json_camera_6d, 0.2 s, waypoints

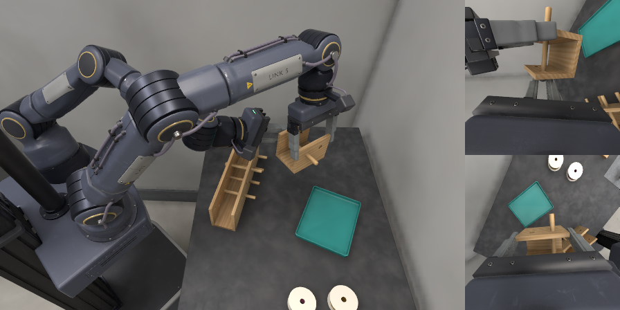R 190 -24 679, 13 79 60, -85 40 -35, 99. L 125 -55 725, 87 -1 48, -30 77 56, 16. Camera 794, -4 -66 -75
{"right": {"position": [0.190, -0.024, 0.679], "rotation": [0.514, 0.461, -0.724, -0.847, 0.403, -0.346], "gripper": 0.099}, "left": {"position": [0.125, -0.055, 0.725], "rotation": [0.381, 0.636, -0.671, -0.299, 0.771, 0.562], "gripper": 0.016}}

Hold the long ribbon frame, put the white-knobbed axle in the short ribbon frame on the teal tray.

{"right": {"position": [0.189, -0.025, 0.680], "rotation": [0.513, 0.465, -0.721, -0.849, 0.402, -0.345], "gripper": 0.090}, "left": {"position": [0.125, -0.053, 0.724], "rotation": [0.381, 0.643, -0.664, -0.303, 0.766, 0.567], "gripper": 0.034}}
